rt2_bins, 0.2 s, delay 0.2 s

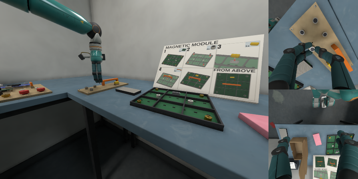R 290 -150 1085, 0 0 -100, 0 100 0, 126, tips 0 -75 146, 12 74 147, -12 74 147. L 483 479 863, 1 0 -100, 72 70 1, 4, tips 0 12 144, 12 -11 146, -12 -9 146. Base. Head 33 16. Camera 172 50 943, 81 52 -27, 54 -84 0

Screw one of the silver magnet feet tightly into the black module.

0 128 128 128 128 128 128 0 128 128 128 128 128 128 128 128 128 127 123 147 128 128 137 255 128 128 128 128 128 128 128 128 128 128 128 128 128 128
